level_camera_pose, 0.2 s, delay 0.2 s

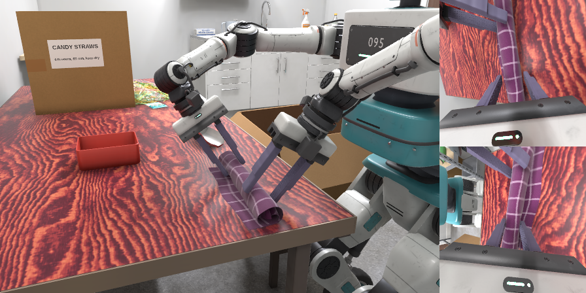R 29 350 798, 55 83 -6, -82 53 -23, 40. L 87 349 659, -53 85 7, 83 50 23, 61. Camera 385, 0 35 94, 100 1 0
R507588449555583494418553477040 L522587415447585507583550523061

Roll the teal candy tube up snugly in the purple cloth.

R507587449551586493416548477061 L521588414448585507584549524038
